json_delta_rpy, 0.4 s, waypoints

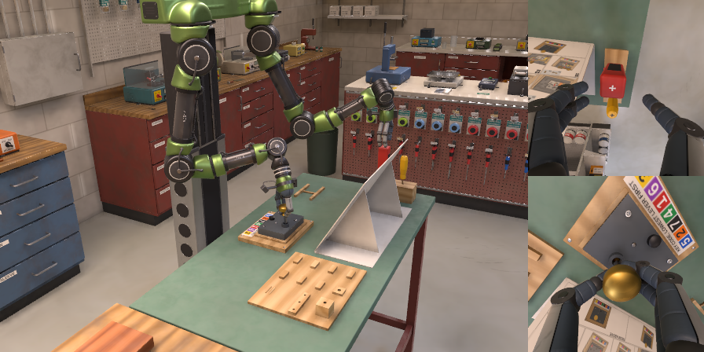R 325 -79 969, -3 10 -99, -75 66 9, 9, tips 0 -11 141, 12 15 144, -12 15 144. L 528 460 1113, 3 1 -100, 1 100 1, 76, tips 0 47 145, 12 -46 146, -12 -46 146. Base. Camera 1054 -1485 1760, -46 80 -38, 87 49 -3

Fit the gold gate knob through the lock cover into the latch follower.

{"right": {"position": {"x": -0.2, "y": 0.0, "z": -6.0}, "rotation": {"roll": 0.1, "pitch": -0.1, "yaw": 0.0}, "grip": 0.00, "thumb": {"thumb_x": 0.0, "thumb_y": 11.8, "thumb_z": -5.4}, "index": {"index_x": 0.0, "index_y": -12.3, "index_z": -4.4}, "middle": {"middle_x": 0.0, "middle_y": -9.8, "middle_z": -3.6}}, "left": {"position": {"x": -0.2, "y": -0.2, "z": 0.2}, "thumb": {"thumb_x": 0.0, "thumb_y": 0.3, "thumb_z": 0.0}, "index": {"index_x": 0.0, "index_y": 0.2, "index_z": 0.0}, "middle": {"middle_x": 0.0, "middle_y": -0.8, "middle_z": -0.2}}}
